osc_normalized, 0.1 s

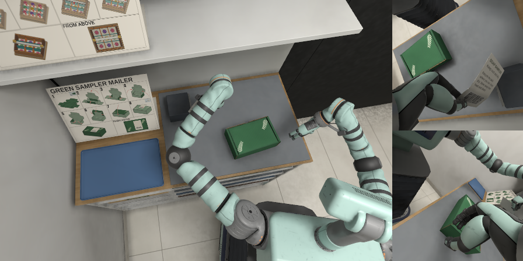R 478 -8 140, 0 0 -100, -39 92 0, 28, tips 13 19 104, 17 60 106, 3 60 105. L 579 395 213, 62 46 -64, 34 58 74, 0, tips 13 -33 104, 14 -42 105, 5 -37 56. Base. Camera 74 389 1060, 38 5 -93, 13 -99 0

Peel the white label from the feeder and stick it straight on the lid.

[0.000, 0.000, 0.000, 0.000, 0.000, 0.000, 0.29, 0.000, 0.000, 0.000, 0.000, 0.000, 0.000, 0.000, 0.000, 0.000, -0.044, -0.146, -0.021, 0.027, 0.028, 0.178, 1.00, 0.002, -0.008, -0.004, 0.002, 0.009, -0.003, 0.000, 0.001, -0.006, 0.000, 0.000, 0.000]
